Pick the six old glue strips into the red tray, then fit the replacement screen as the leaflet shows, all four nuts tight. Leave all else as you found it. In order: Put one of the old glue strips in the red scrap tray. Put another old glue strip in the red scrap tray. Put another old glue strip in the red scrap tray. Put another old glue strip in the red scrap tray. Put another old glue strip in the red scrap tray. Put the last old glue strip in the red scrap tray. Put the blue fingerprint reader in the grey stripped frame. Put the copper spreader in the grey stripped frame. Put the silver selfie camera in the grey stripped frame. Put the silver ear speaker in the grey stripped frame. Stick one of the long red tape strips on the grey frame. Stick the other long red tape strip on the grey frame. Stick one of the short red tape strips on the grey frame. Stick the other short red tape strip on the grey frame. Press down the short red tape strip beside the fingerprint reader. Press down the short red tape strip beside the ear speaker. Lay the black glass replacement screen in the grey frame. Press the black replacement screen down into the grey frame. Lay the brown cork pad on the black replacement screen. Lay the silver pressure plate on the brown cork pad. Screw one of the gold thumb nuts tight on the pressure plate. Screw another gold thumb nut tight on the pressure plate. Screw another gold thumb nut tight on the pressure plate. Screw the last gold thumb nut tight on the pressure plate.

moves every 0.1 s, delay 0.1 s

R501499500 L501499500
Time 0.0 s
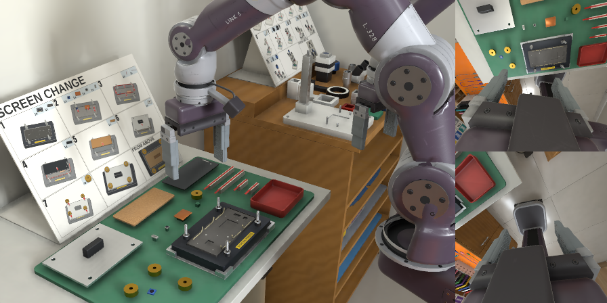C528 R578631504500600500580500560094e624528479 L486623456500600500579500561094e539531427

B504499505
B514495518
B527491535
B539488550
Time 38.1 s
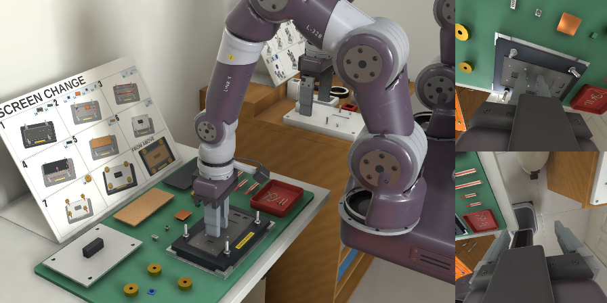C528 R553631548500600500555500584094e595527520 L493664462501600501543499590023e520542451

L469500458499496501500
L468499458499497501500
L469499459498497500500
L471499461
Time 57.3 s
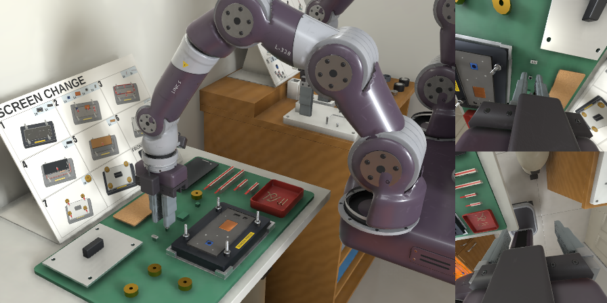C528 R553631548500600500555500584094e595527520 L467665473500600499415501553018e508553455

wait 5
L501505500500500500497
L501510500500501500500
L500511500
L500509500
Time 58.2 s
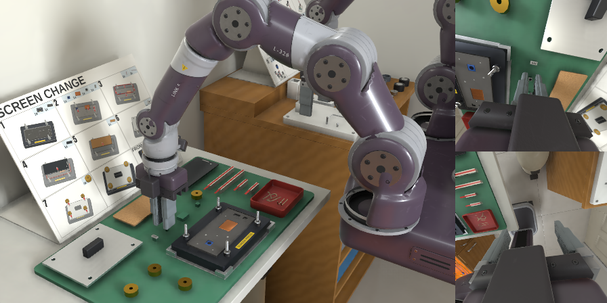C528 R553631548500600500555500584094e595527520 L467667473500600499416501554015e507555455

L501505500
hold
hold
L501499499500500500493
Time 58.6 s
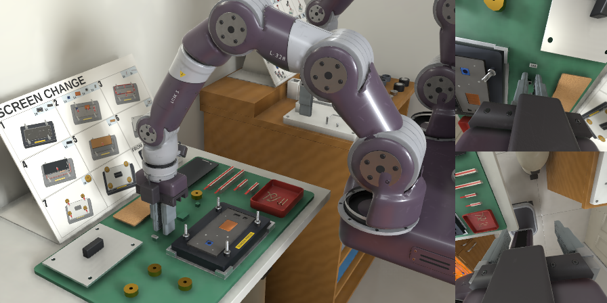C528 R553631548500600500555500584094e595527520 L467670473500600499416501554015e506557456

hold
hold
L501499500500500501497
hold
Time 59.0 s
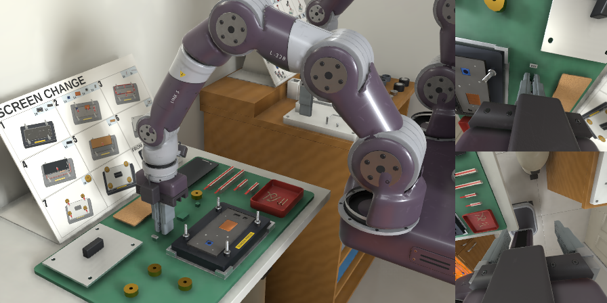C528 R553631548500600500555500584094e595527520 L467670473501600499416501554008e506557456

hold
hold
hold
L501492499
L504485500
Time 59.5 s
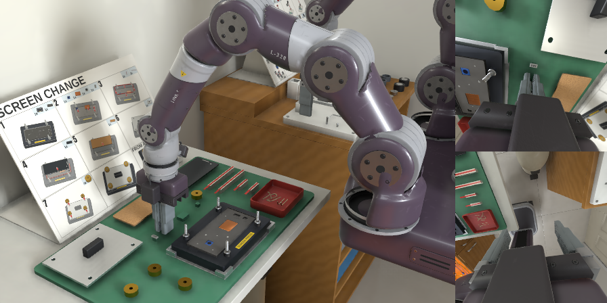C528 R553631548500600500555500584094e595527520 L467670473500600499416500554007e506556456

L518482501
L534484502
L547490502
L553496503
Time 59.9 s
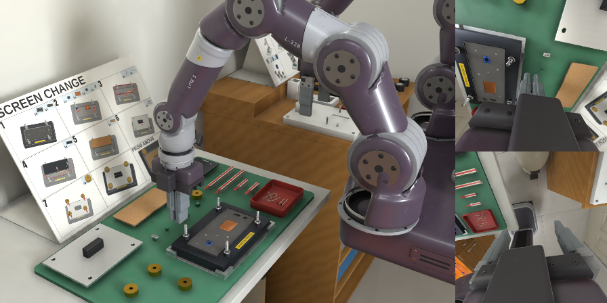C528 R553631548500600500555500584094e595527520 L477663474499600499416500554007e512549455

L553499503500499499500
L550500503
L542501502
L533502501501500499500
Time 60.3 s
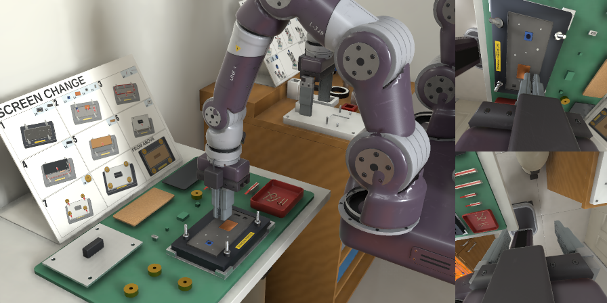C528 R553631548500600500555500584094e595527521 L499663476499600499415500553007e524543457

L522504501
L513505500
hold
L502500500
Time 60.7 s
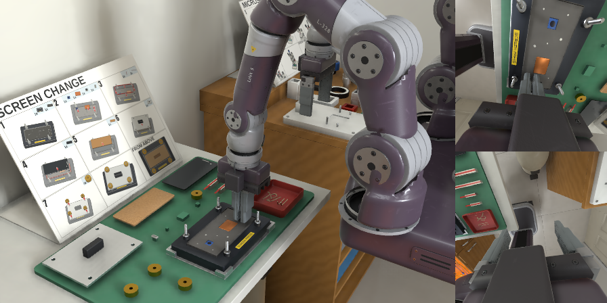C528 R553631548500600500555500584094e595527521 L508664476500600500415500553007e528542459

hold
hold
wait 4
L501500499
L501501499
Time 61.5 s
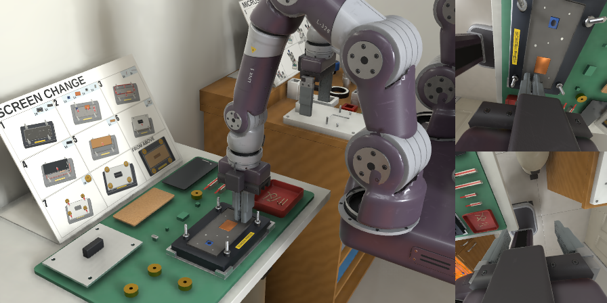C528 R553631548500600500555500584094e595527520 L508664476500600500415500553007e528542459

L501501499
L500501500
L500501500
L501501499
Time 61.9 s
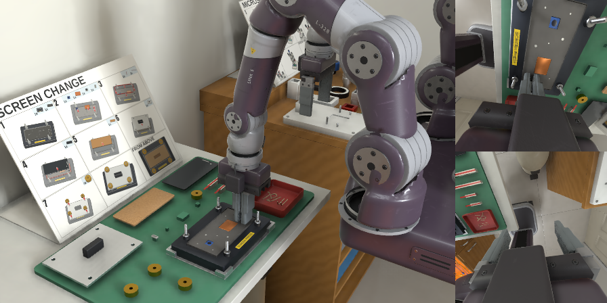C528 R553631548500600500555500584094e595527520 L508665476500600500415500553007e528543459

L501501499
L501499499
hold
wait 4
L501499500500500500505
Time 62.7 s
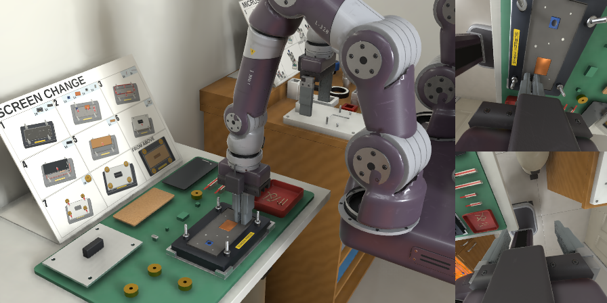C528 R553631548500600500555500584094e595527520 L508665476500600500415500553007e528543459

hold
hold
L500494499
L500487499
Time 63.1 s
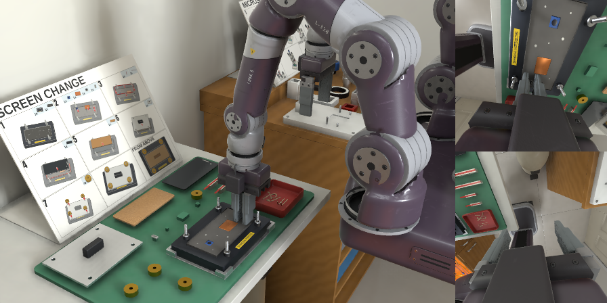C528 R553631548500600500555500584094e595527520 L508665476500600500415500553012e528543459

L490481496
L476477493
L462482490
L453493487499500500512
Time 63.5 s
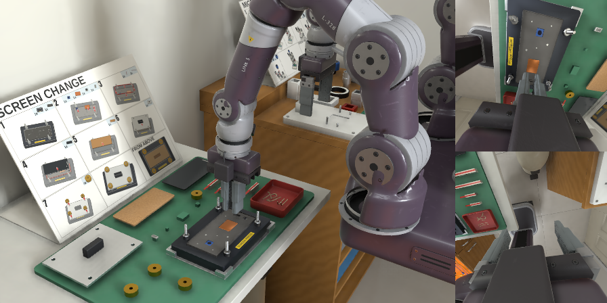C528 R553631548500600500555500584094e595527521 L500657474500600500415500553012e529539454

L448499486
L446499486
L448501486
L451503487
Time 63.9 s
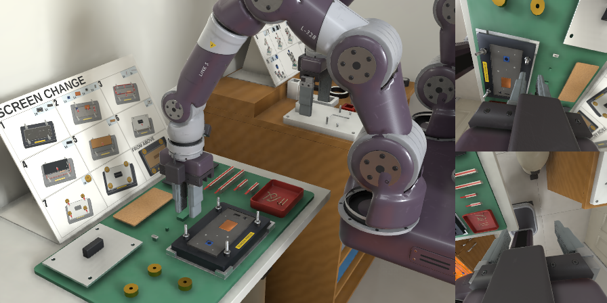C528 R553631548500600500555500584094e595527520 L477656468501600500416501553024e518543451

L460509490
L473517493
L486519496
L495515498
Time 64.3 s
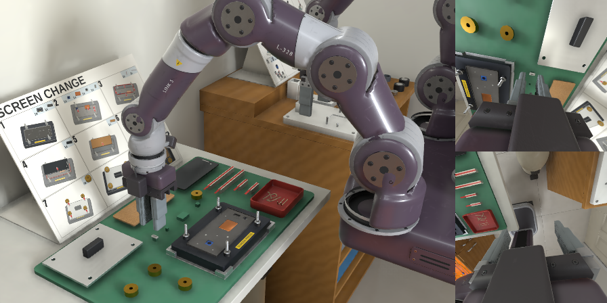C528 R553631548500600500555500584094e595527520 L462662464501600500415501553024e507551449

L500508499
hold
hold
hold
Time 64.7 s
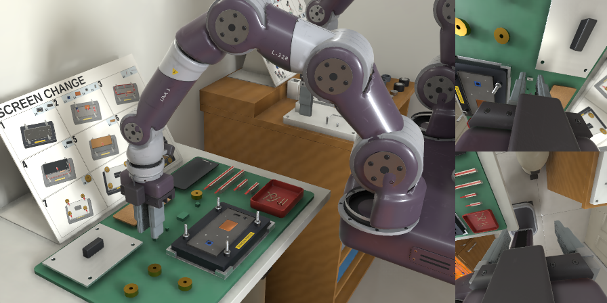C528 R553631548500600500555500584094e595527520 L462665464500600499415500553024e505554450

hold
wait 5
L501505501500500500497
L502511502
L502511502500501500500
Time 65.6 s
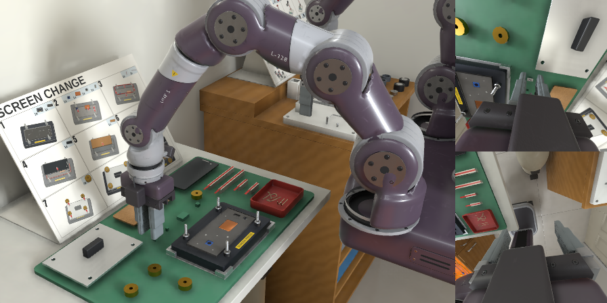C528 R553631548500600500555500584094e595527520 L462667464500600499415501553021e504555450

L501508501
L501504500
L501501500
hold
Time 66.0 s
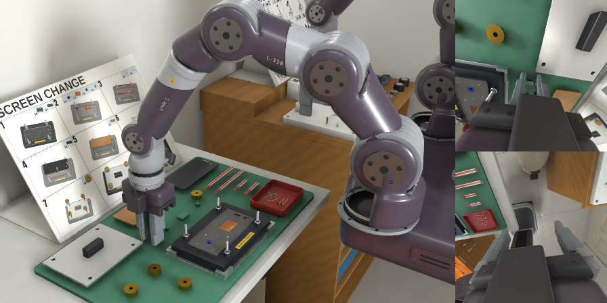C528 R553631548500600500555500584094e595527520 L462670465501600499416501554021e503557451

hold
L500499500501500500491
hold
L501499499
L501499499500500500497
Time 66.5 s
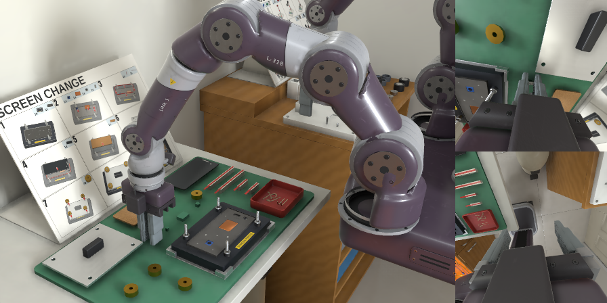C528 R553631548500600500555500584094e595527520 L462670465501600500416500554014e503558451

hold
L501499500
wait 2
L501493500
L503486500
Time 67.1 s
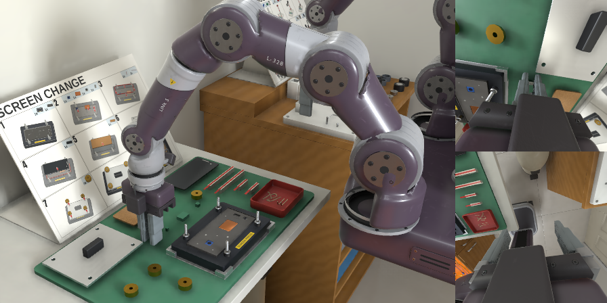C528 R553631548500600500555500584094e595527520 L462670465501600500416501554013e503558451

L512481503
L524479507
L536485512
L544494514
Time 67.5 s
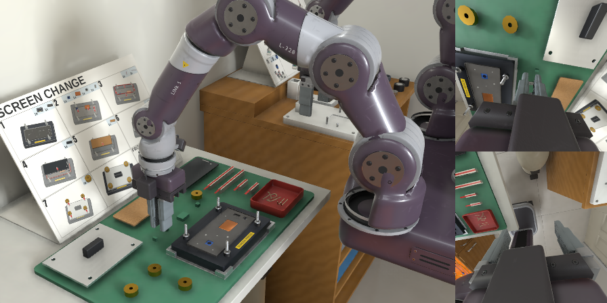C528 R553631548500600500555500584094e595527520 L469662467500600500416500554013e508551451

L547499515500499500500
L548500515
L546500514
L542500512
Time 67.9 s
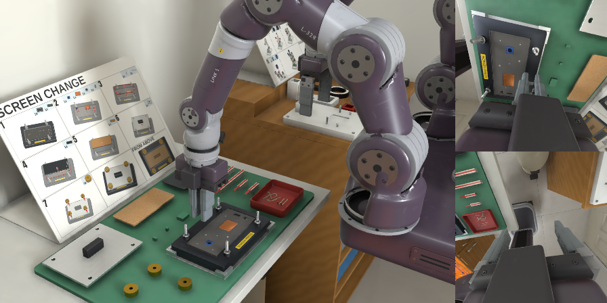C528 R553631548500600500555500584094e595527520 L489661474499600500415500553013e519544455

L535502510
L526504508
L516507505
L508507502
